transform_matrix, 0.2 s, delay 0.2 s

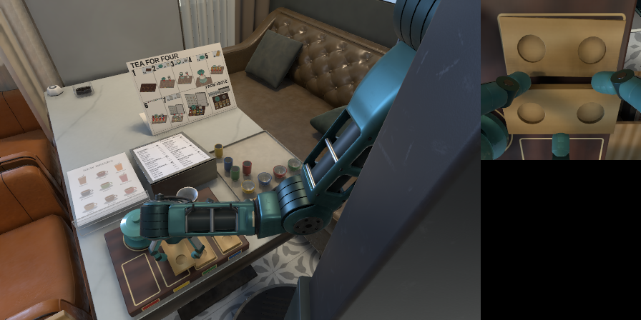R 75 381 70, 0 -1 -100, -98 -18 0, 69, tips 0 -40 152, 35 20 152, -41 24 153. Base. Camera -259 191 726, 72 8 -69, 13 -99 2
matrix: 0.176 -0.984 0.004 0.075 -0.984 -0.176 -0.006 0.381 0.006 -0.003 -1.000 0.070; gripper: 0.069; thumb: 0.000 -0.040 0.152; index: 0.035 0.020 0.152; middle: -0.041 0.024 0.153
base: 0.000 0.000 0.000

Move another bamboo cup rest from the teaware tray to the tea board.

matrix: 0.177 -0.984 -0.001 0.059 -0.984 -0.177 -0.002 0.399 0.002 0.002 -1.000 0.058; gripper: 0.053; thumb: -0.001 -0.035 0.151; index: 0.027 0.022 0.151; middle: -0.027 0.013 0.150
